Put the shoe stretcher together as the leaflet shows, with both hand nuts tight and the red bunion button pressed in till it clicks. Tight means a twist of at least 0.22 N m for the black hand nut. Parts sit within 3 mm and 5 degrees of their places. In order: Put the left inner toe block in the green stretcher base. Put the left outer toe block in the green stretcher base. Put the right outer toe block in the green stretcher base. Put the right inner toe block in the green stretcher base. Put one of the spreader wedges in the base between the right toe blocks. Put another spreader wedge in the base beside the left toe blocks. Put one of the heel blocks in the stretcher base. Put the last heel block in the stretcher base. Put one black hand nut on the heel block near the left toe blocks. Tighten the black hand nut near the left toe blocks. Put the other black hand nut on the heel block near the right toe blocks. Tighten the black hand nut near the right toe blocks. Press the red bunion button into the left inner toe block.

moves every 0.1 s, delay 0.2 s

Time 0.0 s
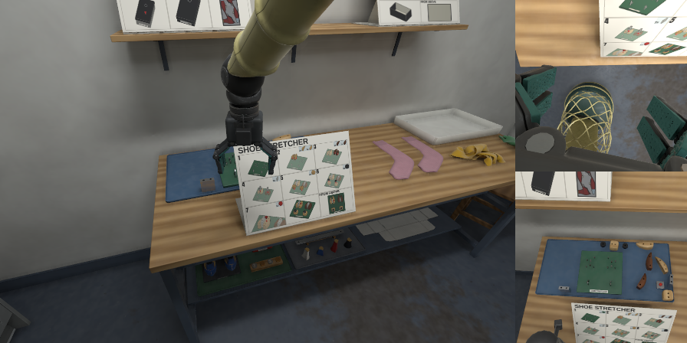C536 R493589374500600500600500497112e541463287 E502536

hold
B504500504
B514500514
B526501526
R498503504 B538501538
B548502547
B555503556
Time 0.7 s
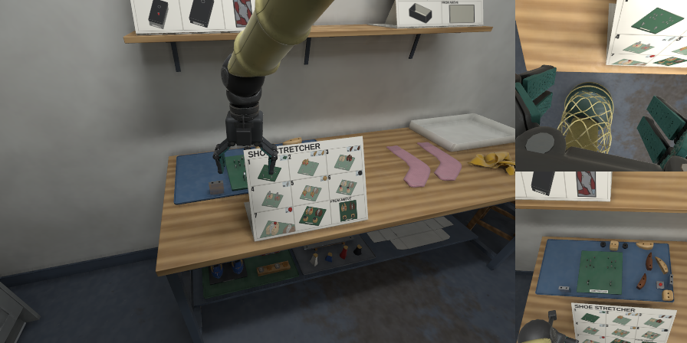C536 R493588374499600500600501497112e542463284 E502536

R498500500 B560503560
B562503560
B560503559
B554503554
B546502546
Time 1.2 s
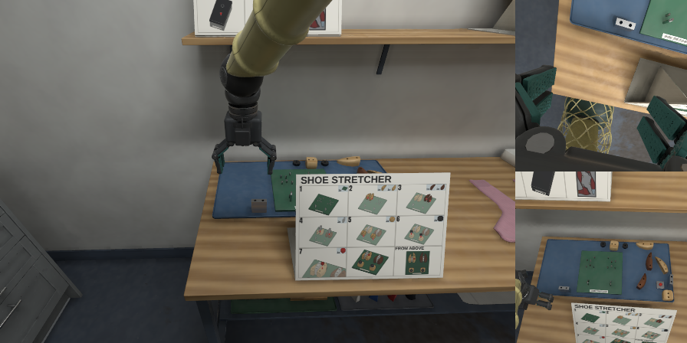C536 R492589374500600500600500497112e542463282 E502536

R500498498 B537502535
B525501523
R501499498 B511501509
R502498497
hold
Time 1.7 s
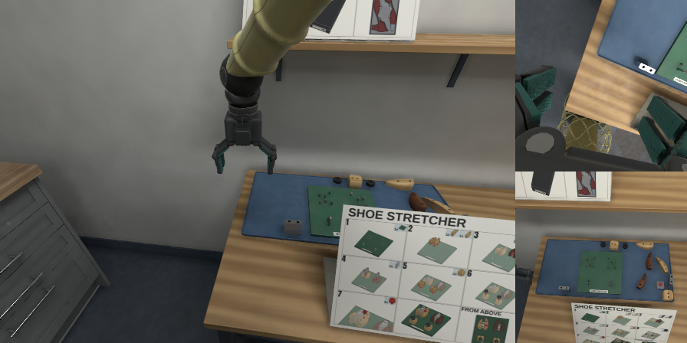C536 R493589374500600500600500497112e541463285 E502536

hold
hold
B500500500 E493501
E471503
R500499500 E439507
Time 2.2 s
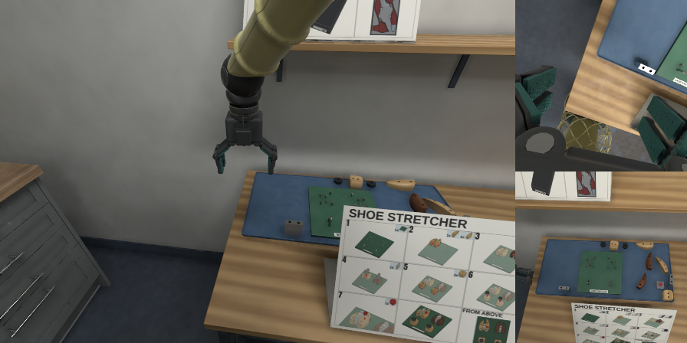C536 R493589374500600500600500497112e541463286 E502536

E410510
E397512
E404511
E432507
hold
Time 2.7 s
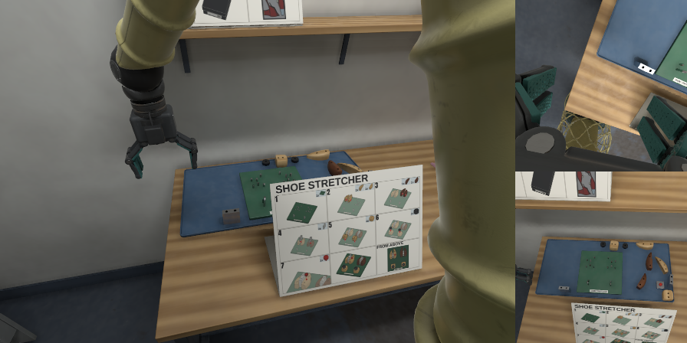C538 R438587361500600500594500535112e516462298 E479538

hold
hold
hold
hold
hold
R502500501500500500460
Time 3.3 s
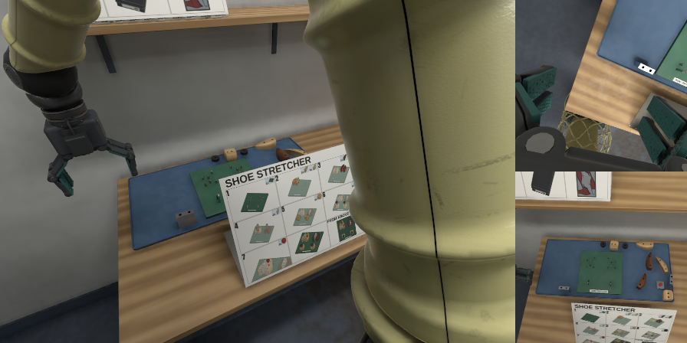C539 R415587348500600500586500551112e503462300 E469539

R510497509500499500460
R521495519500499500460
R533500530500498500460
R541506538500497500475
R545510542500497500500
R545512542500497500500
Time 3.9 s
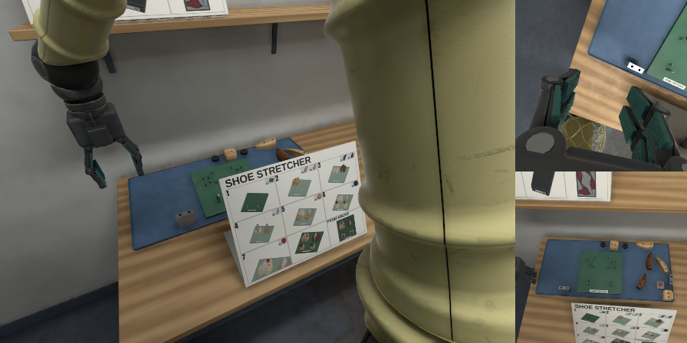C539 R424586356500600500585500553058e510461304 E469539

R545513541
R545514541501498499500e527507527
R545515541501497499500e527509528
R545516542500497499500
R544516541500497500500
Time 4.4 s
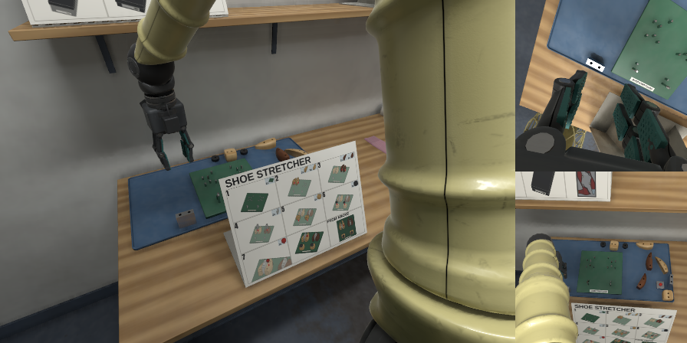C539 R449593379499600500582501557049e526464319 E469539

R544516540501497500500
R544516541501497499500
R544517541501497499500
R544518541501497500500e527518525
R544517541501497500500e528519524
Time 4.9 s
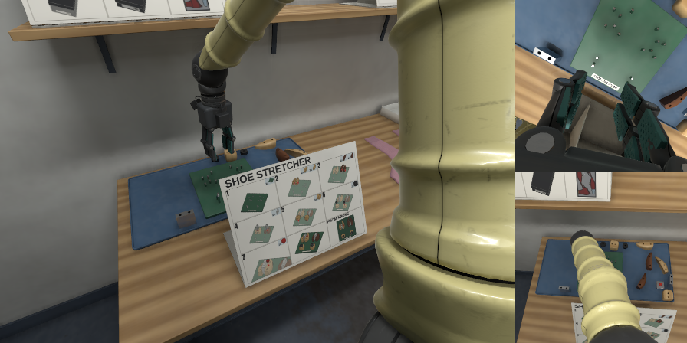C539 R474602402500600499579501562049e540471334 E469539

R544517541e525520523
R543518541501498499500e524521523
R543518541501497499500e524523522
R543519541501497500500e523524522
R544519541501497500500e522525521
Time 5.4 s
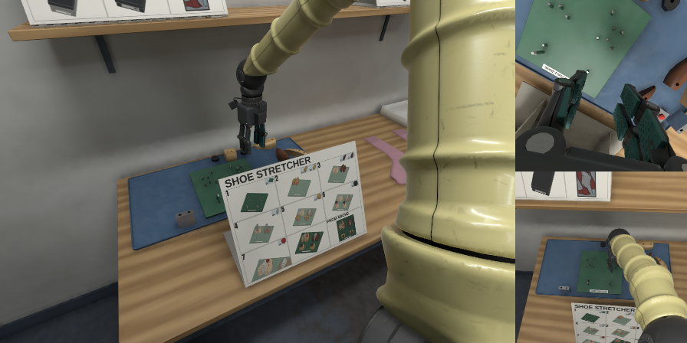C539 R498612424500600499575501566049e556482348 E469539

R543520540501497500500e521527521
R542521540501497499500e520529521
R542520540501497499500
R542521540501498500500
R542523539501498500500
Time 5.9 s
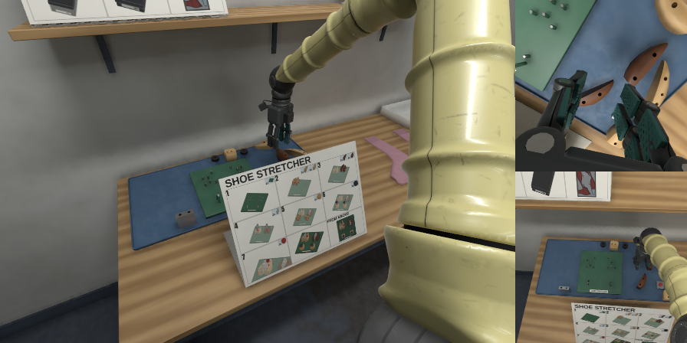C539 R523624447500600499571501570049e569497360 E469539

R538523535501497500500
R532521531
R523519523501499499500
R514515514501499499500
R506508507
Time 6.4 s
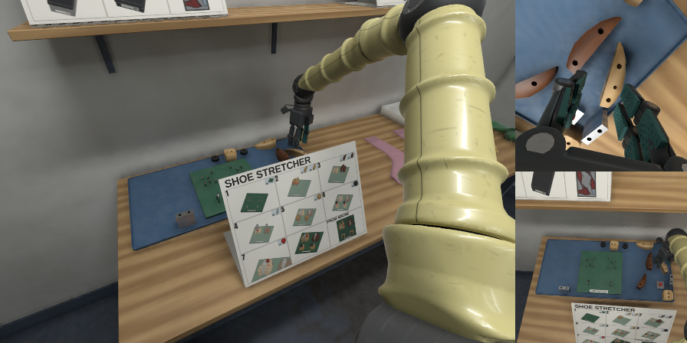C539 R545637467500600499568501573049e577515370 E469539

hold
hold
hold
hold
hold
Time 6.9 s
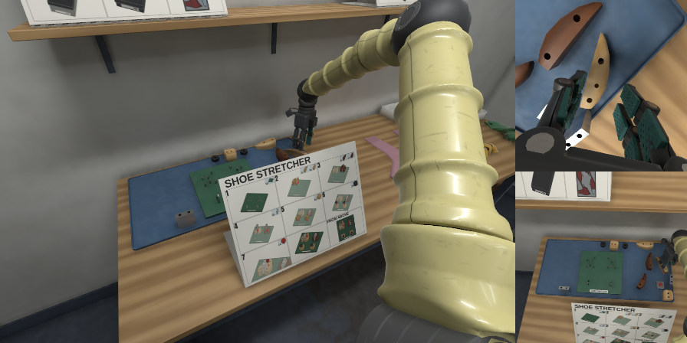C539 R549641471500600500567500574049e578520373 E469539

R499498499
R498498499
hold
hold
hold
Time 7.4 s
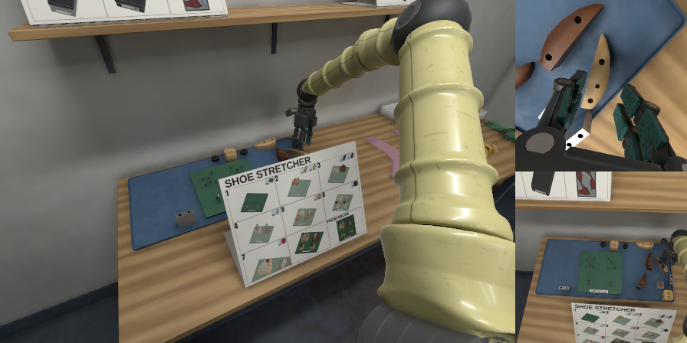C539 R548641471500600500567500574049e577519372 E469539

R498509497
R497518495e501509504
R498521497
R499519498
R499510499
hold
